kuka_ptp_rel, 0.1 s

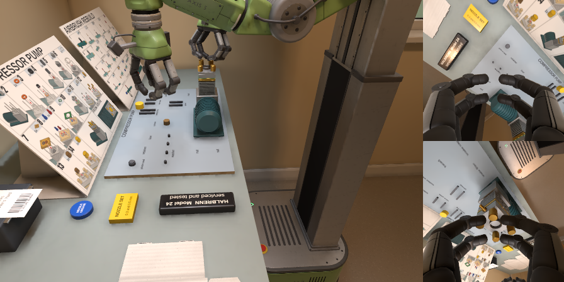R joints -23 -50 69 93 146 120 22, 358 -43 1003, 17 21 -96, -79 61 -1, 21, tips 19 -18 130, 18 18 131, -18 18 131, -18 -18 131. L joints 6 -12 62 64 119 149 -117, 490 239 1012, 0 0 -100, 65 -76 0, 15, tips 19 15 131, 18 -16 131, -18 -15 130, -18 15 130. Torso joints 835. Base. Camera 389 846 1278, -4 -83 -55, -100 5 0

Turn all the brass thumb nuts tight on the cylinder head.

R: PTP_REL {A1 -0.02, A2 0.10, A3 -0.35, A4 -0.02, A5 0.23, A6 -0.43, A7 0.23}
R: GRIP(20.8)
